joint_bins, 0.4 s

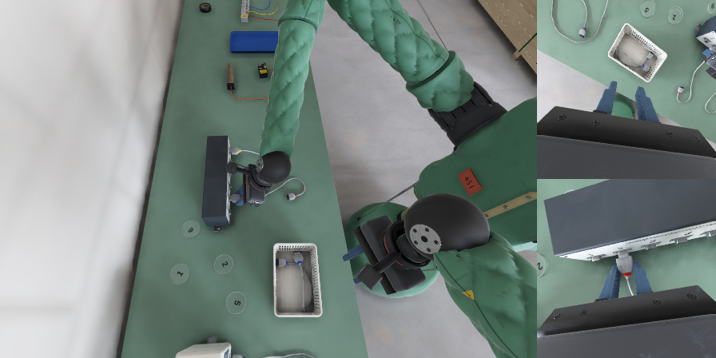R joints -48 137 37 120 -107 56 -85, 760 -273 37, 47 -14 -87, -29 -96 0, 24. L joints 121 37 -94 123 103 -88 85, 604 42 255, 26 0 -97, -1 -100 0, 34. Torso joints 488. Camera 795 48 764, -18 -43 -89, -94 35 1

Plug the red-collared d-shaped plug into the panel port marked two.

127 129 128 126 129 127 126 0 128 128 128 128 128 128 128 78 128
